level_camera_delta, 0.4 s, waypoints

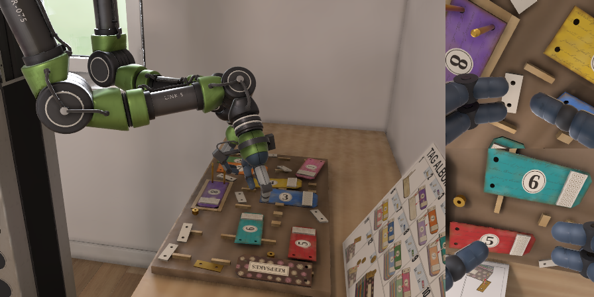R 89 453 868, 20 98 6, -19 -2 98, 50, tips 0 -34 131, 12 33 132, -12 33 132. L 55 504 1089, -1 100 1, 97 1 22, 17, tips 0 17 128, 12 -17 129, -12 -17 129. Base. Camera 583, 0 37 93, 100 -1 0

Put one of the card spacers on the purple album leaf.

R512499468491474522500t500500500i500500500m500500500 L496515464498509500502t500502502i500500501m500500501 B500500500
